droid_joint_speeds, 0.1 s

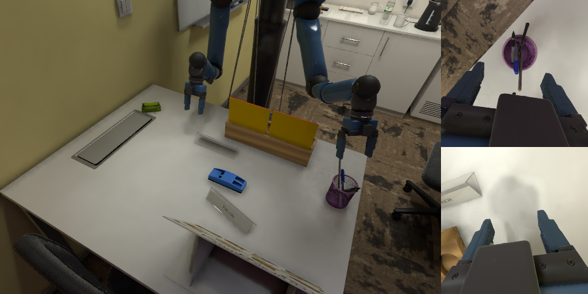R joints -12 14 117 0 -111 21, 536 -119 401, 33 7 -94, -14 -98 -12, 72. L joints 33 49 78 0 -105 0, 632 576 519, 31 21 -93, 55 -84 0, 94. Torso joints 546. Base. Camera 1427 443 1144, -66 -31 -68, -45 89 3

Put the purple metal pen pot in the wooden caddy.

[-0.01, 0.01, 0.01, 0.01, -0.02, 0.00, 0.23, 0.01, 0.00, 0.00, 0.01, 0.00, 0.00, 0.00, 0.000, 0.001, 0.007, -0.03]
